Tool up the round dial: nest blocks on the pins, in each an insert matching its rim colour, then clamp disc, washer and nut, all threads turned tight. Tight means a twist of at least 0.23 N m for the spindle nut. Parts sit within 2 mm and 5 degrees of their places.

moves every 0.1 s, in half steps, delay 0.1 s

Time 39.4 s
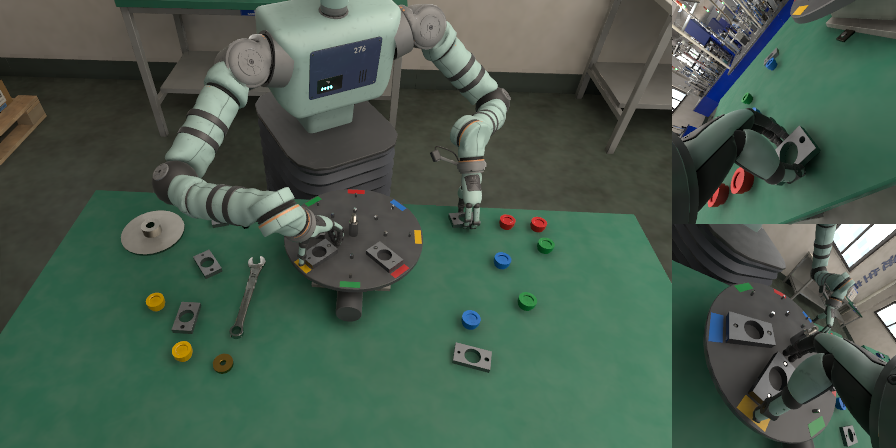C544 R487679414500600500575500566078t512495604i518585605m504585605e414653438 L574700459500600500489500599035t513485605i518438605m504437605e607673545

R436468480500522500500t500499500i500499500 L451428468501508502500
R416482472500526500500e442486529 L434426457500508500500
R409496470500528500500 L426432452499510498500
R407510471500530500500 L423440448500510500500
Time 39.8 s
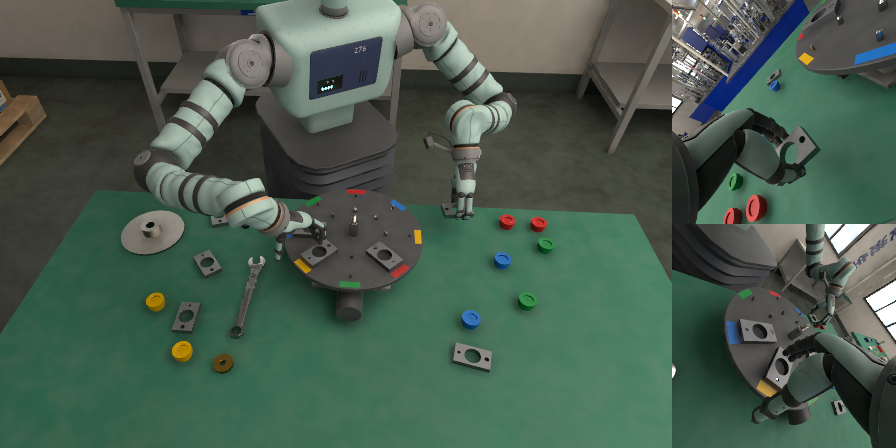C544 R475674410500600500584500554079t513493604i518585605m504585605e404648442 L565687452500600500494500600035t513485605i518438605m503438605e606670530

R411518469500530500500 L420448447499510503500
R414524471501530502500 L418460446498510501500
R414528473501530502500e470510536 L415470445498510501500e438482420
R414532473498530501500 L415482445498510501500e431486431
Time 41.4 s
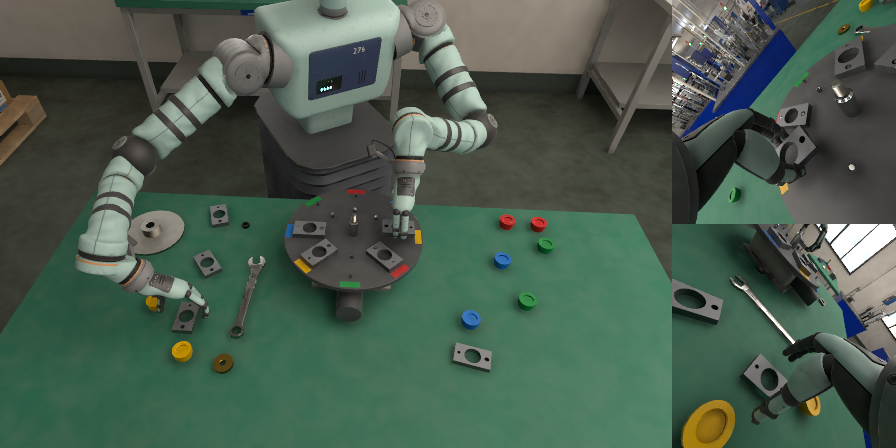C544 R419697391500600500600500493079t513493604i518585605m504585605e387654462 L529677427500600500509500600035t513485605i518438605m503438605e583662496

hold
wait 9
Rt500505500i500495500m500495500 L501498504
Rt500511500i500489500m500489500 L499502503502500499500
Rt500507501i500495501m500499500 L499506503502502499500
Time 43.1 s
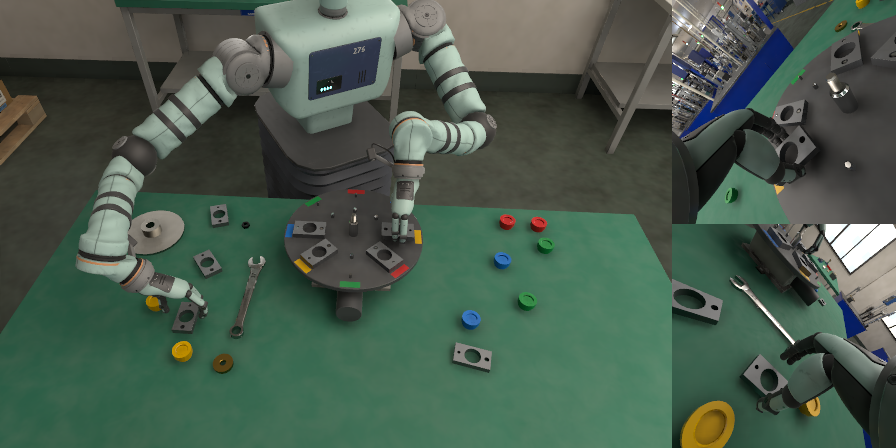C544 R419697391500600500600500493060t513503605i517575606m504577605e387654462 L528679428500600501509499600035t513485605i517438605m503438605e583663496

Rt500501499i500498499 L501508502
Rt500502500 L501506502
Rt500504500i500496500m500498500
Rt500513499i500491500m500495499
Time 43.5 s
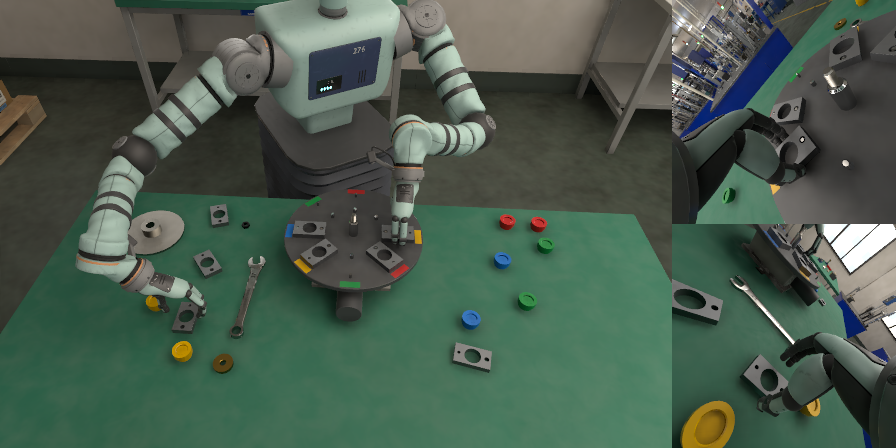C544 R419697391500600500600500493057t513504605i517573605m504573605e387654462 L529681427500600501509499600034t513485605i517438605m503438605e583664497

R503496501t500501500i500500501m499500500
Ri500503500m500502500
R501500504t500502500i500496500m500496500 Lt500488498i500508499m500504499
R503512503500502500500t500504500i500496500m500495500 L501498502t500499500i500501500m500501500
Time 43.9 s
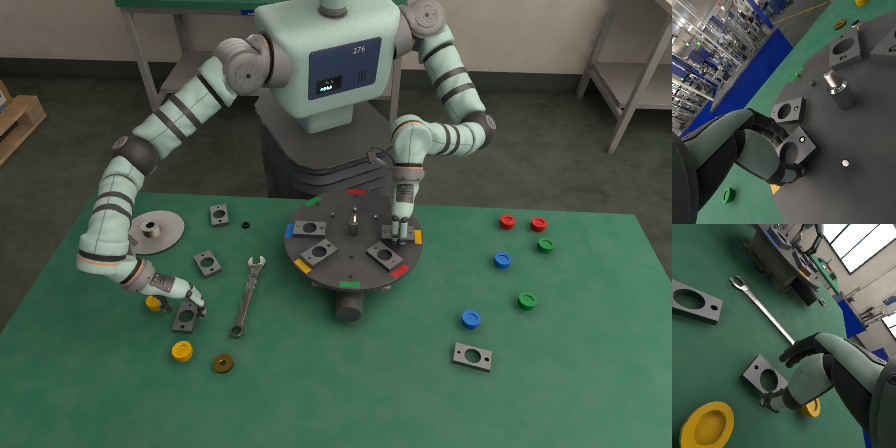C544 R419697391500600500600500493052t513508605i517572606m503572605e388654461 L529681427500600501509499600035t513485605i517438605m503438605e583664497

R503520503i500495500m500495500 L501496502t500501500i500499500m500499500
R503520503t500504500i500495500m500495500 Lt500501500i500498500m500498500
R501514504t500504500i500495500m500495500 Lt500501500i500498500m500497500
Rt499500500i500494500m500495500 Lt500502500i500497500m500497500
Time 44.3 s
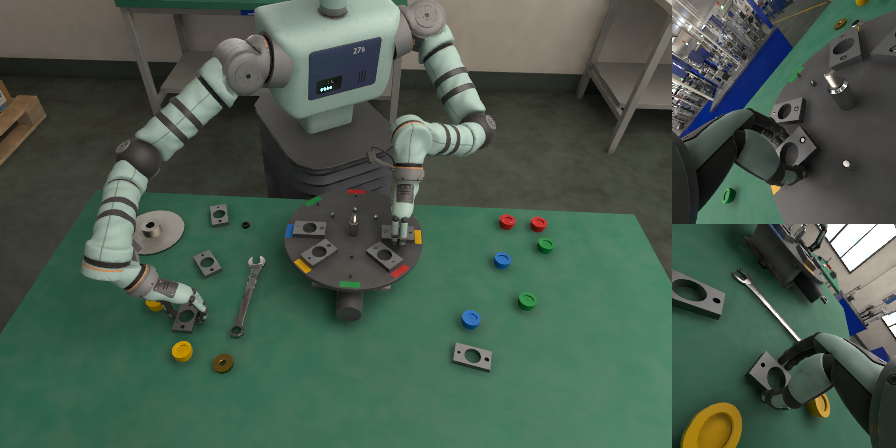C544 R420702391500600500600500492040t513513605i517565606m503565605e389656462 L529681427500600501509499600039t513488605i518436605m503436605e583664497

Rt500498500i500499500m500495500 Lt500506500i500492500m500494500
R501496502t500504500i500497500m500499500 Li500493500
Rt501514498i500493498m500499499 Lt500503500i500496500m500496500
Rt502522496i500488497m500497499
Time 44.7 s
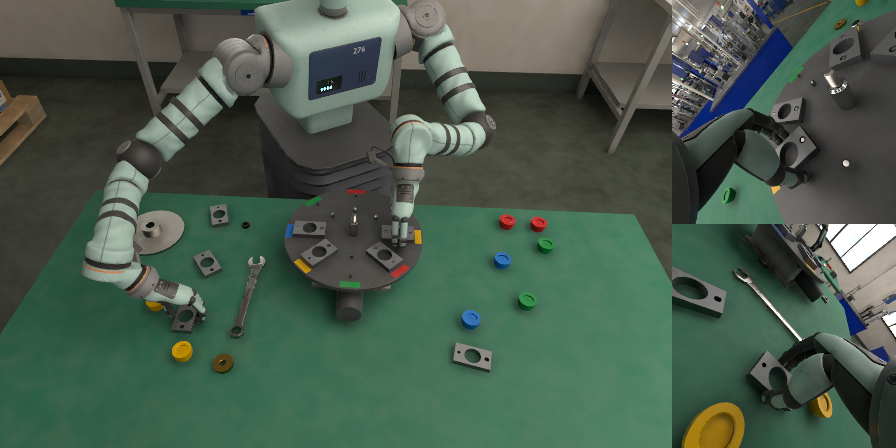C544 R420702391500600500600500492037t513513605i517562606m503563605e389656462 L529681427500600501509499600051t513493605i518429605m503430605e583664497

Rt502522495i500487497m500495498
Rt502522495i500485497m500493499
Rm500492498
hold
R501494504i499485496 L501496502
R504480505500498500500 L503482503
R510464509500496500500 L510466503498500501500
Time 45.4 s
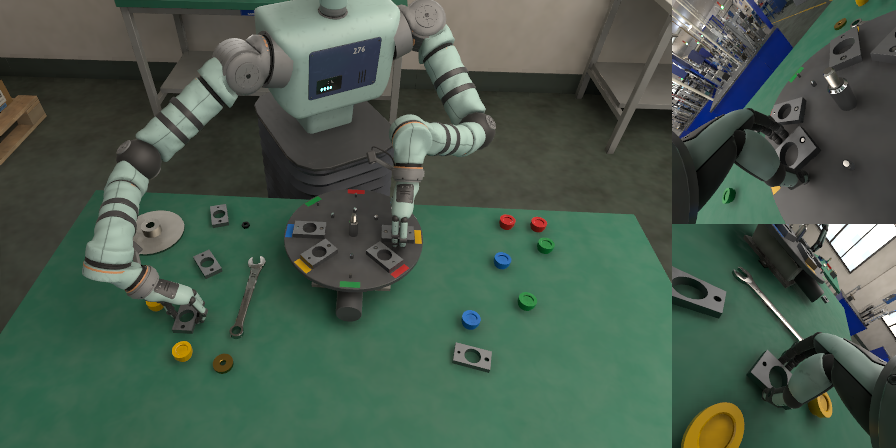C544 R420701391500600500600500492035t513515605i518561605m503562605e388656462 L529681427500600501509499600051t513493605i518429605m503429605e583663497

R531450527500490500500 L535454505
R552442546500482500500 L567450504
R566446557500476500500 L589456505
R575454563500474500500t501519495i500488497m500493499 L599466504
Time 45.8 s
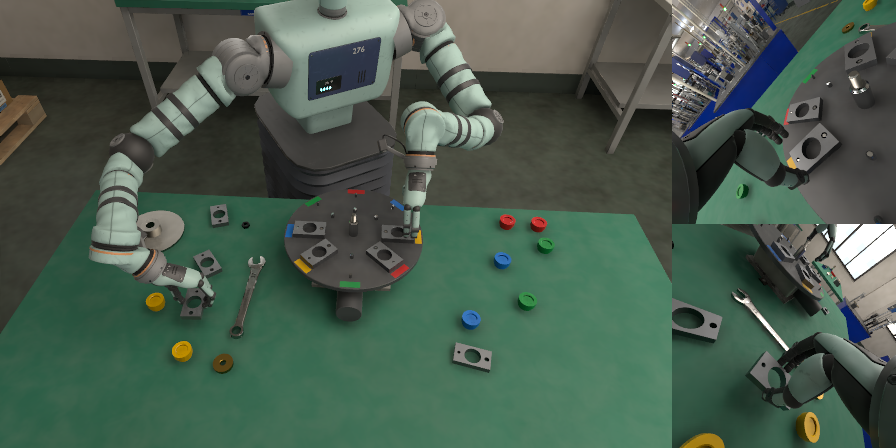C544 R426693396500600500600500500027t513519604i517557605m503560604e385652463 L536672427500600500509500600051t513493605i518429605m503429605e588660497

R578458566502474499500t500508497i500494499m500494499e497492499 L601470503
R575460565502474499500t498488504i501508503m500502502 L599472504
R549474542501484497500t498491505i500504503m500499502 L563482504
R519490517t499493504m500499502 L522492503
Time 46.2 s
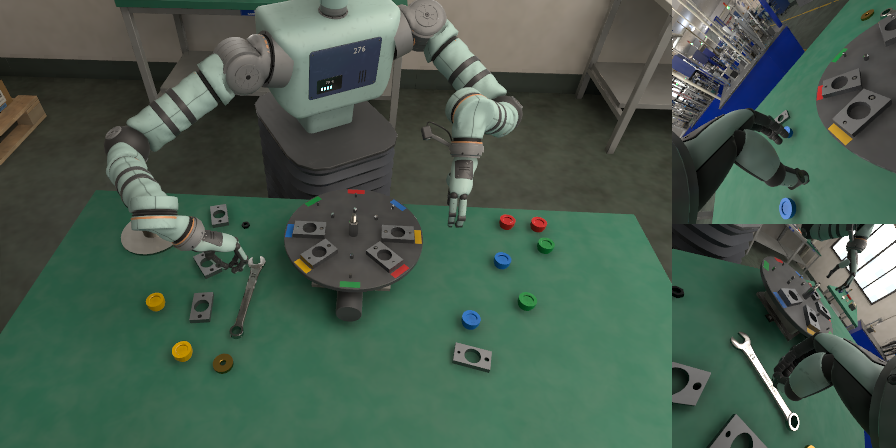C544 R443683409499600499598501519003t514535600i517547603m503553603e384649464 L558666428500600500510500600051t513493605i518429605m503429605e600656504

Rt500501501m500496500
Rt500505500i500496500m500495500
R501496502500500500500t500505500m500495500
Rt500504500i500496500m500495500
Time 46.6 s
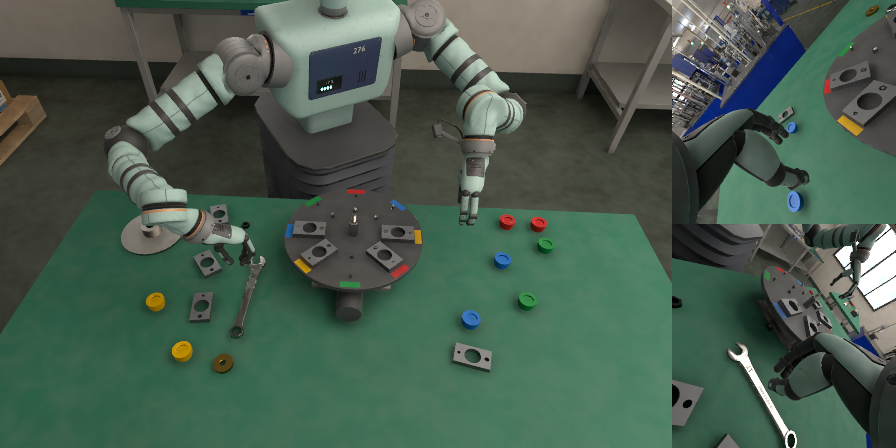C544 R445683411500600500598500521007t513530604i517549605m503550605e384649464 L561665428500600500509500600051t513493605i518429605m503429605e601655505

R501496504t500504500i500496500m500495500
Rt500495500i500504500m500504500
Rt500488500i500511500m500511500
Rt500483500i500517500m500513500
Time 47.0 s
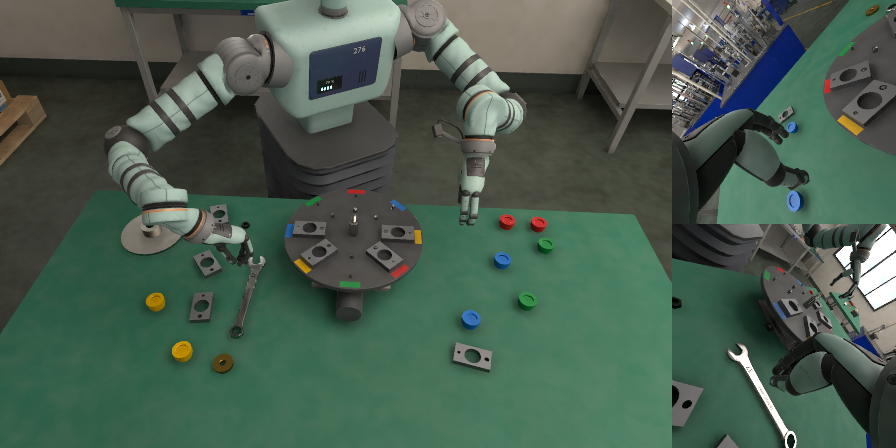C544 R445683411500600500598500521001t513533604i517546605m503546605e384649464 L561665428500600500509500600051t513493605i518429605m503429605e601655505

Rt500481500i500518500m500515500
Rt500482500i500517500m500517500
Rm500514500
hold
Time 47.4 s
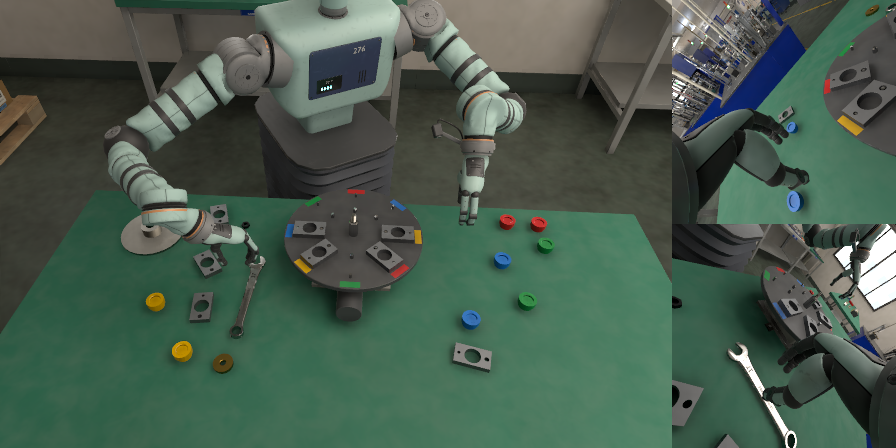C544 R445683411500600500598500521041t513512605i517567605m503564605e384649464 L561665428500600500509500600051t513493605i518429605m503429605e601655505

hold
hold
hold
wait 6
R492488496 L518492504
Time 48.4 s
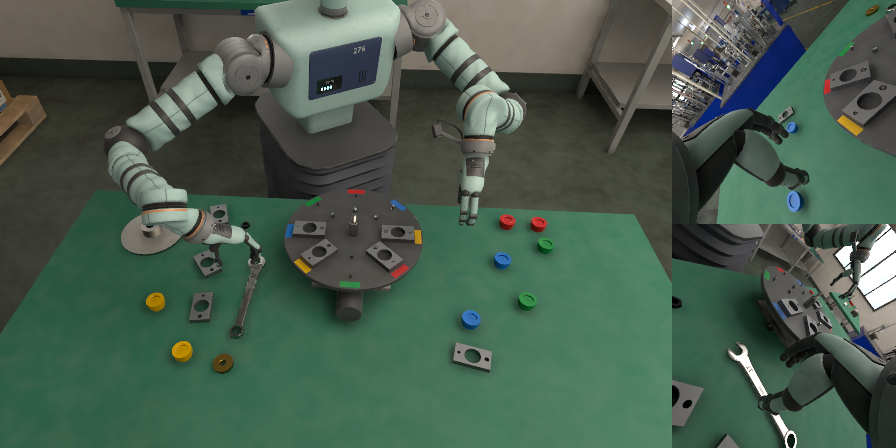C544 R445683411500600500598500521055t513505604i518573605m503573605e384649464 L561665428500600500509500600051t513493605i518429605m503429605e601655505

R481484488500502500500 L535488505
R460506471500510500500 L548486504
R441534457500516500500 L556484504
R435548453498518501500 L546486503
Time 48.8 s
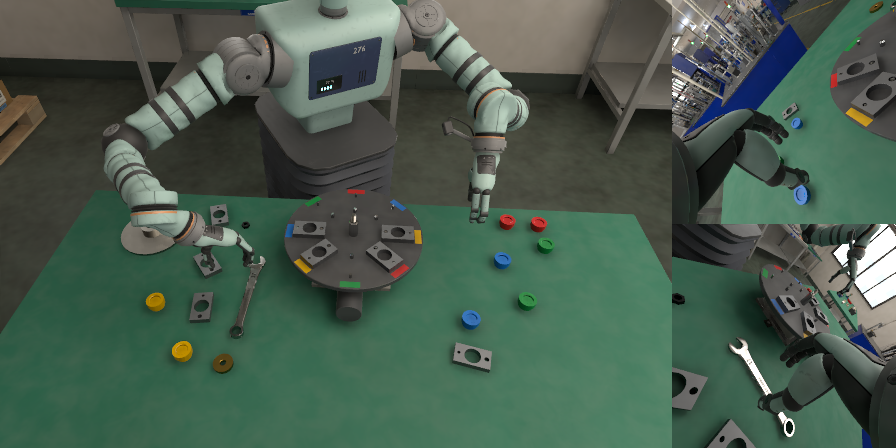C544 R438684406500600500599499516055t513505604i518573605m503573605e384649464 L569663428500600500510500600051t513493605i518429605m503429605e605653508

R438552456499518503500 L528490503
R456544471499512503500 L513494502
R478532484
R492518494498502501500 L501496504
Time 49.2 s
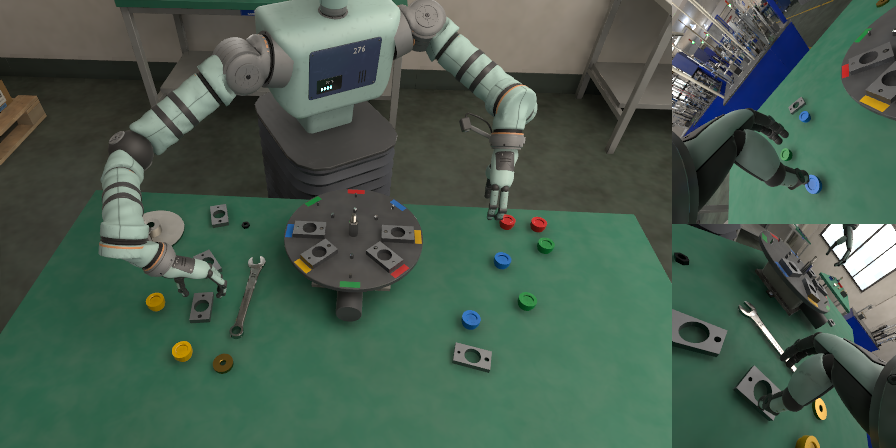C544 R427694398500600500600500506055t513505604i518573605m503573605e386652464 L574662428500600500510500600051t513493605i518429605m503429605e607652509

R498506501
hold
hold
hold
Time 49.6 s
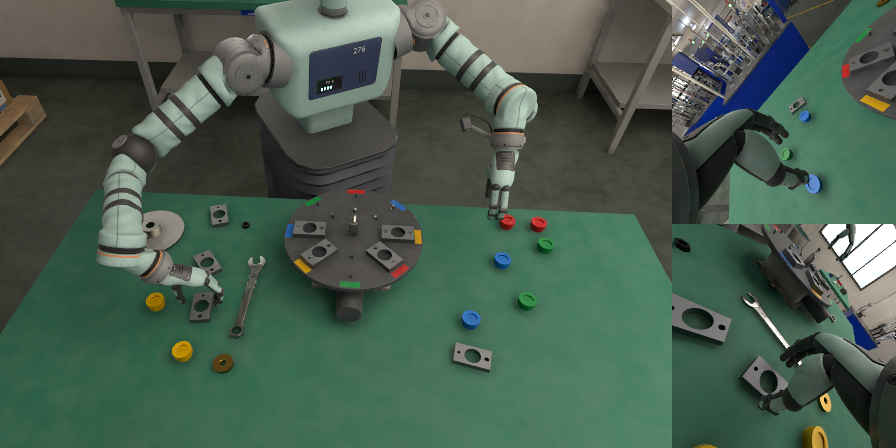C544 R426697397500600500600500506055t513505604i518573605m503573605e386654463 L574662428500600500509500600051t513493605i518429605m503429605e607652509

R501510502t500506500i500494500m500495500
R501522502
R501522502m500495500
R501516502t500505500i500495500m500495500
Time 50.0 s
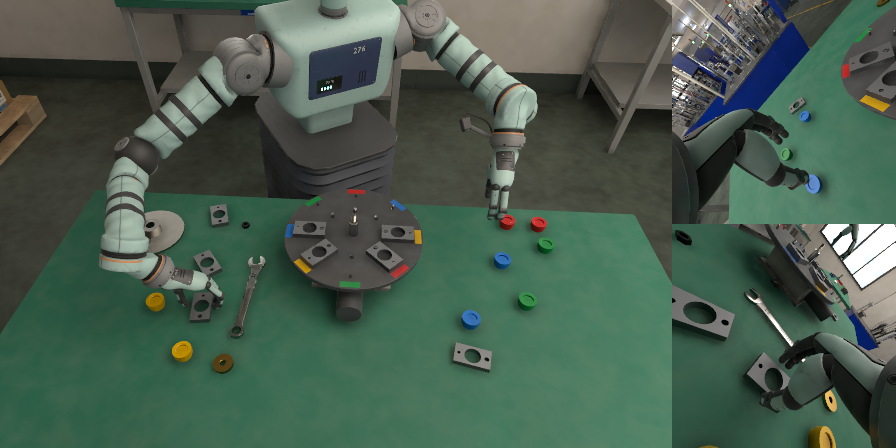C544 R426701397500600500600500506045t513510605i517567605m503568605e388656464 L574662428500600500509500600051t513493605i518429605m503429605e607652509

R501506504i500495500m500495500
Rt500504500i500495500m500495500
Rt500499500i500495500m500495500
Ri500501500m500495500
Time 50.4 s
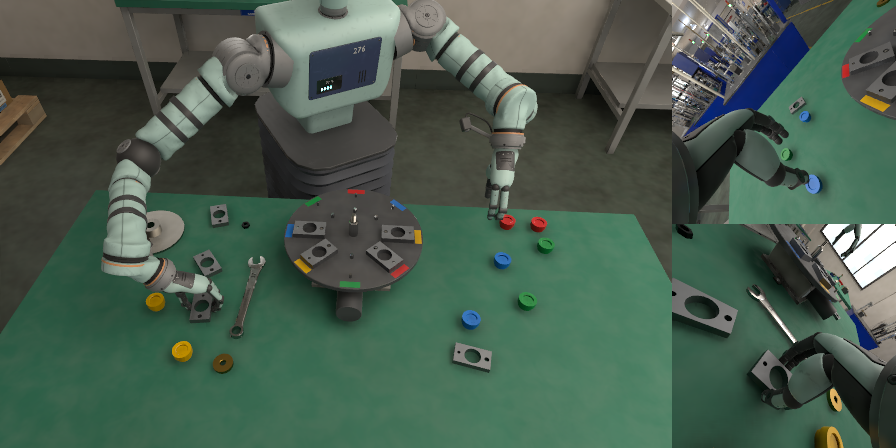C544 R426702397500600500600500506038t513513605i517563605m503563605e388657464 L574662428500600500509500600051t513493605i518429605m503429605e607652509

Rt500507499i500497499m500498499
Rt501517497i500492498m500498499
Rt501524495i500487497m500496498
R501496502t501521495m500494498
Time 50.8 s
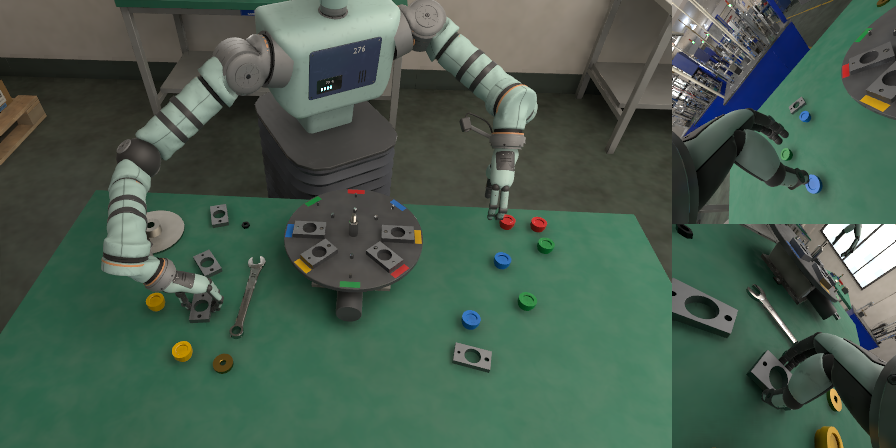C544 R426702397500600500600500506035t513515604i518562605m503563605e388657464 L574662428500600500509500600051t513493605i518429605m503429605e607652509

Rt502521495i500486497m500492498
hold
R501494504i499486497
R504478505
R510460511500496500500
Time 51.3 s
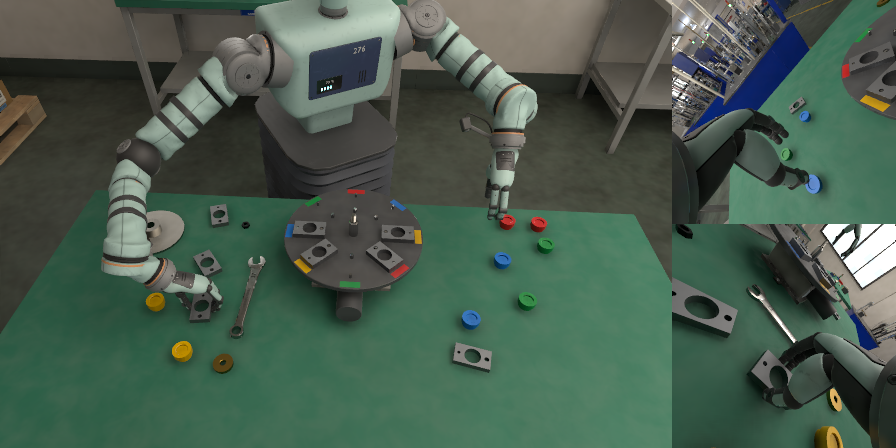C544 R426702397500600500600500506035t513515604i518562605m503562605e388657464 L574662428500600500509500600051t513493605i518429605m503429605e607652509

R533446529500488500500e491482499
R556438546500482500500e489480499
R571440558500478500500e490480497
R575448565502476499500e495482493
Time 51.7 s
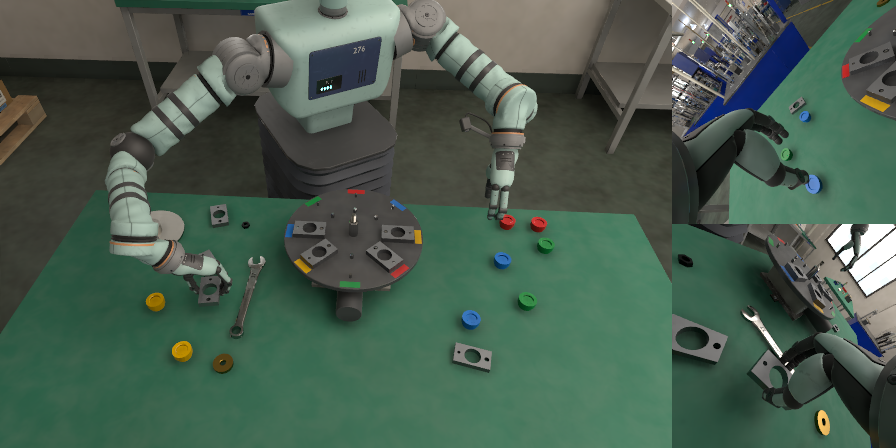C544 R433692402500600499599500513035t513515604i517562605m503562605e385653464 L574662428500600500509500600051t513493605i518429605m503429605e607652509

R578450566502476499500e502484487
R580452565502476499500
R580454565501476497500
R580456565501476497500
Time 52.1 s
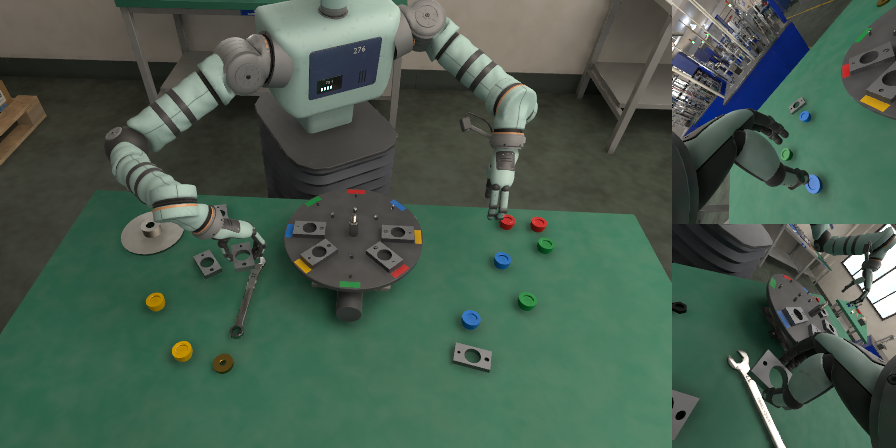C544 R450681416499600500595501531035t513515604i517562605m503562605e385648462 L574662428500600500509500600051t513493605i518429605m503429605e607652509

R581462569502476499500
R584472570502476499500e538506457
R586482570501476497500e548520456
R586488570499476498500e558524452
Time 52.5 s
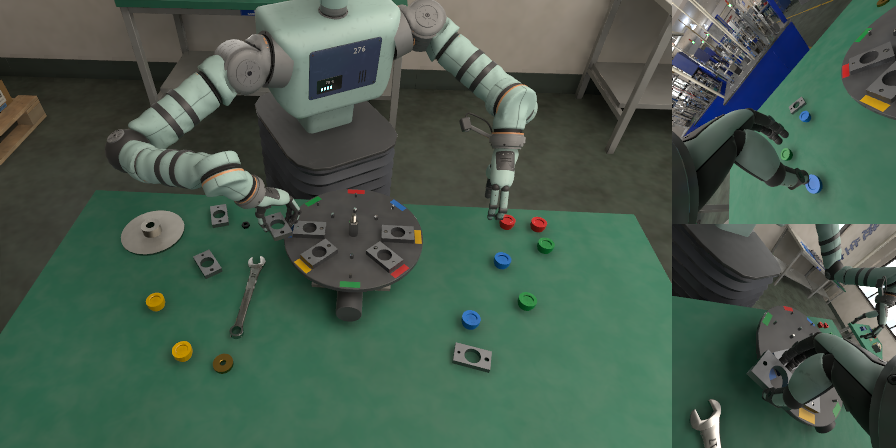C544 R470674432499600500587501550035t513515604i517562605m503562605e392648452 L574662428500600500509500600051t513493605i518429605m503429605e607652509

R585496568499476498500
R579504564501478497500
R557512548501486497500t500520495m501493498
R531516529
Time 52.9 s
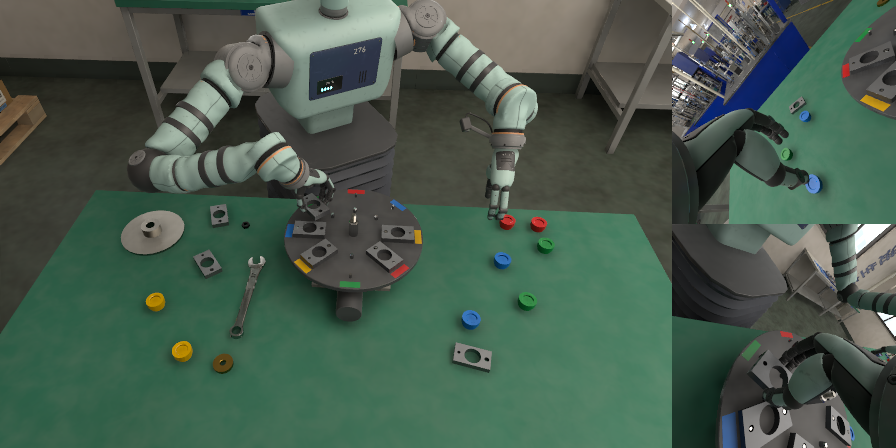C544 R486674444499600500578501562035t513515604i517562605m503562605e403652444 L575662428500600500509500600051t513493605i518429605m503429605e607652509

R513510514
hold
R501498502
hold
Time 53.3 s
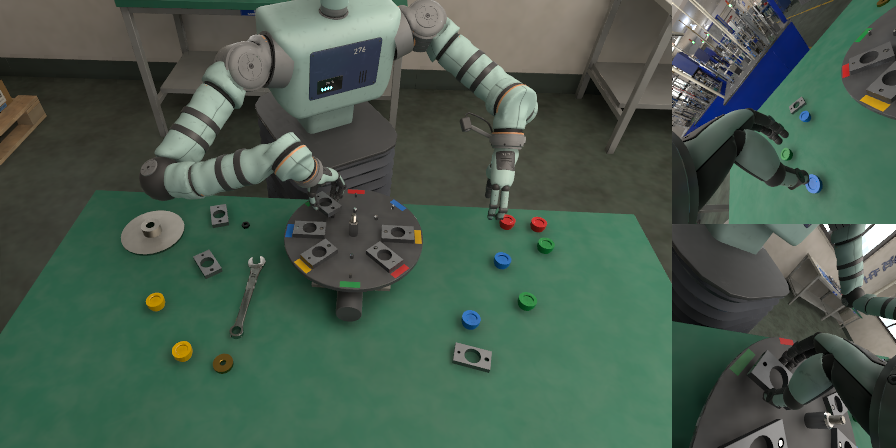C544 R490677448500600500577500564035t512515604i517562605m504562605e406655444 L575662428500600500509500600051t513493605i518429605m503429605e607652509

hold
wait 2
R498498501t502521496
hold
hold
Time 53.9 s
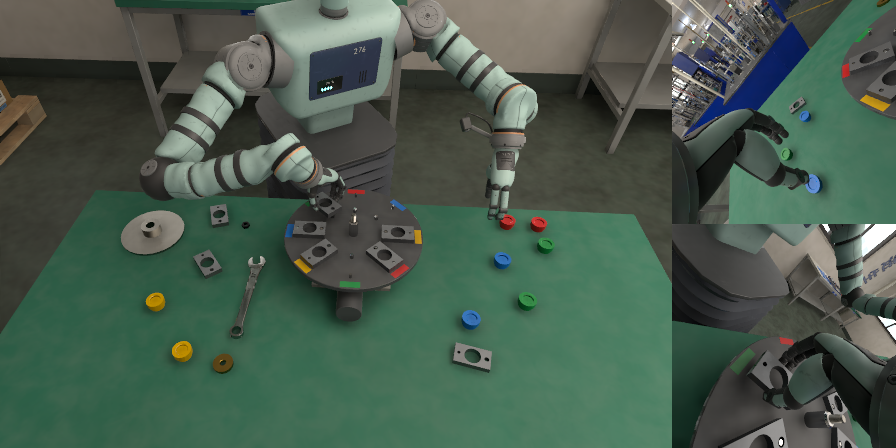C544 R490677448500600500577500564035t512515604i517561605m504562605e406655444 L575662428500600500509500600051t513493605i518429605m503429605e607652509

hold
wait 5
R499498504t503521495
R500500506
R499504504501500502500
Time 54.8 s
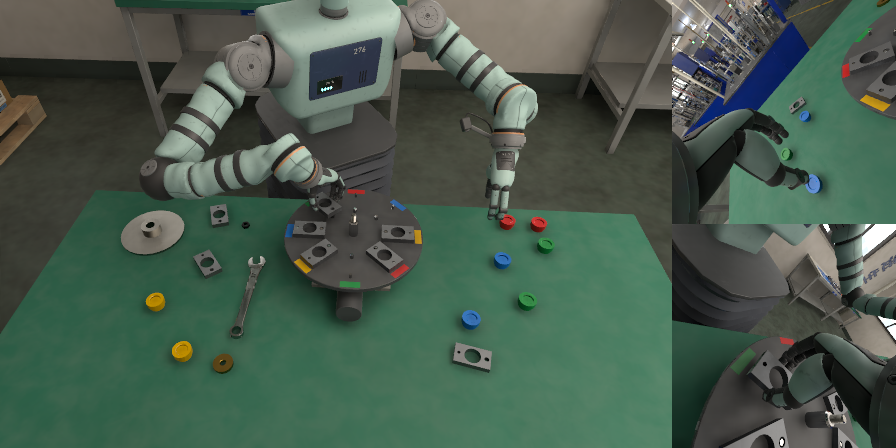C544 R490677448500600500577500564035t513515605i517561605m504562605e406655444 L575662428500600500509500600051t513493605i518429605m503429605e607652509

R499506504
R499508503
R499508503
R499508503
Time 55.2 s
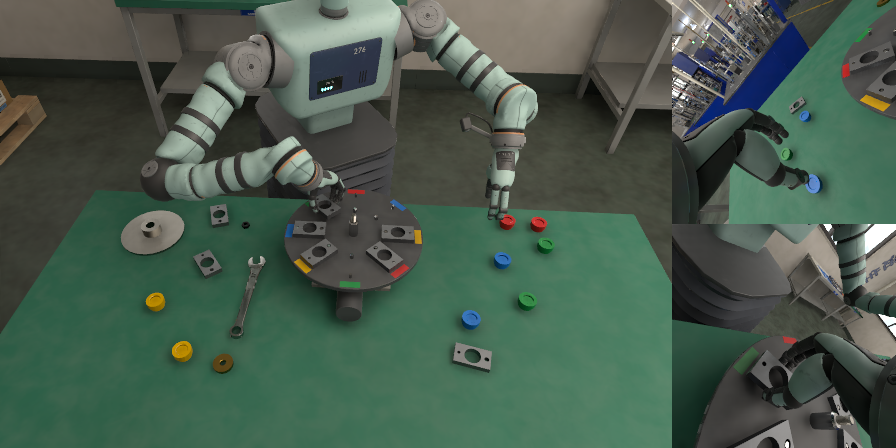C544 R490679448499600500577500564035t513515605i517562605m504562605e406656444 L575662428500600500509500600051t513493605i518429605m503429605e607652509

R499508503
R499506503
hold
hold
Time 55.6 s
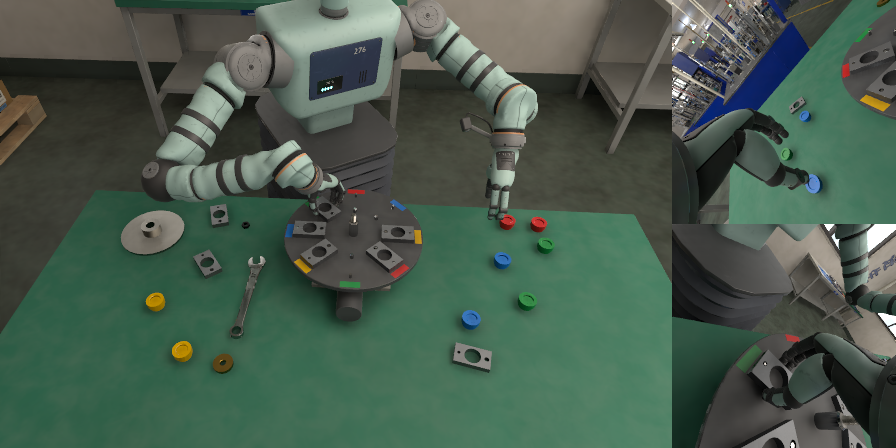C544 R490681448499600500577500564035t513515605i517562605m504562605e406657445 L575662428500600500509500600051t513493605i518429605m503429605e607652509

R499498503t501512498i500492499m500496499
Rt500501500i500499500m500499500
Rt500499500i500501500m500501500
Rt500499500i500501500m500502500
Rt500498500i500502500m500502500
Rt500498500i500503500m500503500
Rt500494500i500508500m500508500
R501494502t500495500m500509500
R501478502t500497500i500504500m500508500e505496496
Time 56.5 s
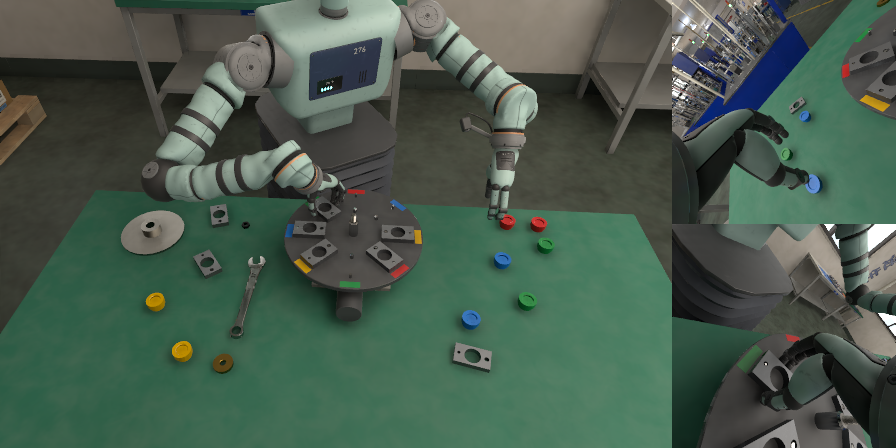C544 R490681448499600500577500564047t512509605i518569605m503569605e406657445 L575662428500600500509500600051t513493605i518429605m503429605e607652509

R499460503m500502500
R499436503m500499500
R501420502m500498500
R501430502 L501496502
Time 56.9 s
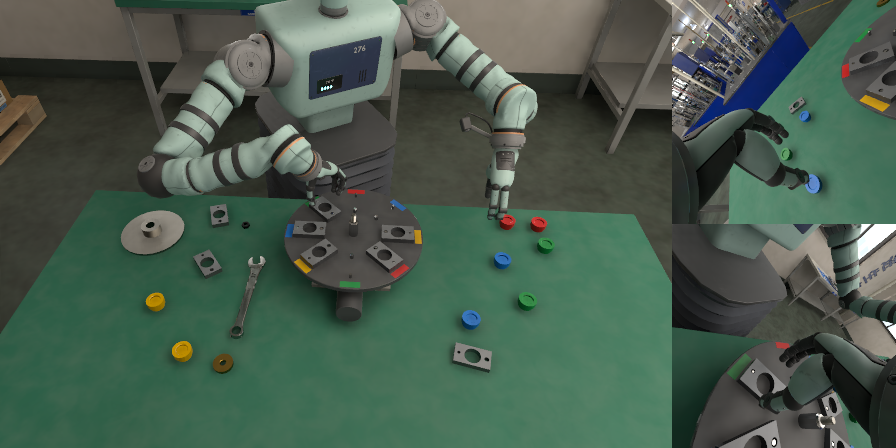C544 R490670448499600500577500564052t512507605i518571605m503572605e406652443 L574662428500600500509500600051t513493605i518429605m503429605e606652509

R501452502
R501476502
hold
R499496503499500498500
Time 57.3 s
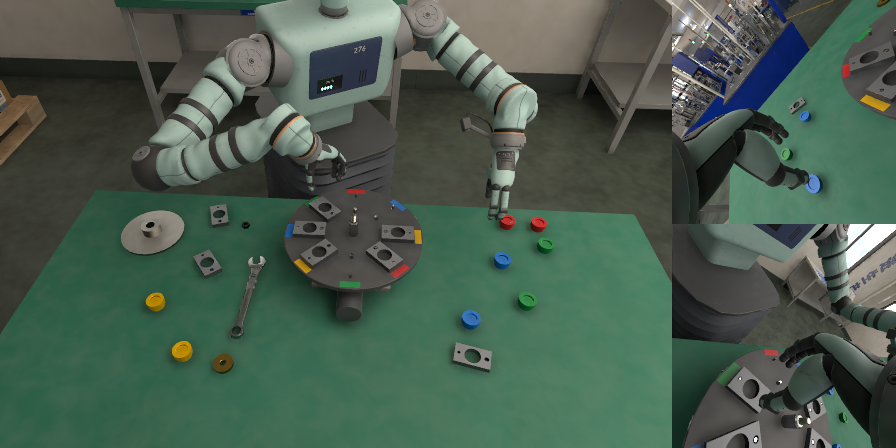C544 R490662448499600500577500564052t512507605i518571605m503572605e407644439 L575662428500600500509500600051t513493605i518429605m503429605e606652509

hold
R501498502
B500500499
B501502492
B503506480
